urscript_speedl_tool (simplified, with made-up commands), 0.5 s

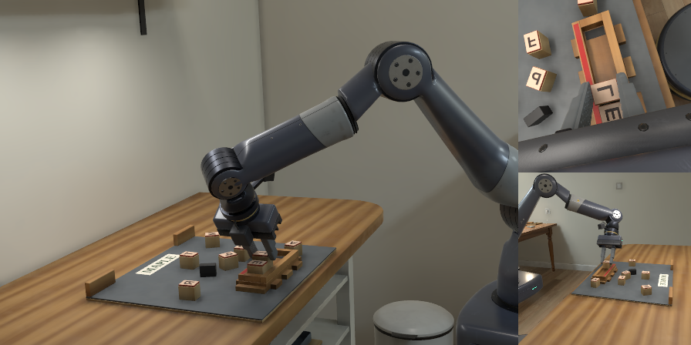R -16 419 1296, 25 81 53, 91 0 -42, 31. Camera 485, -1 20 98, 100 5 0

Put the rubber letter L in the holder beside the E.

speedl(in_tool([-0.014, 0.000, 0.005, 0.00, 0.00, 0.00]), a=5)
rq_move(209)
